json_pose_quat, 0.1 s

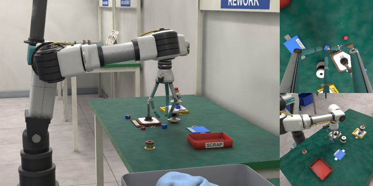R 553 80 61, 0 0 -100, -51 86 0, 38, tips 0 -24 200, 23 12 200, -23 13 201. Camera -47 -1779 533, 25 95 -19, 97 -26 0
{"arm": {"position": [0.553, 0.080, 0.061], "rotation": [0.001, -0.262, 0.965, 0.000], "gripper": 0.038, "thumb": [0.000, -0.024, 0.200], "index": [0.023, 0.012, 0.200], "middle": [-0.023, 0.013, 0.201]}}

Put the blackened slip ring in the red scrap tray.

{"arm": {"position": [0.537, 0.121, 0.124], "rotation": [0.000, -0.256, 0.967, 0.001], "index": [0.022, 0.012, 0.200], "middle": [-0.022, 0.013, 0.200]}}
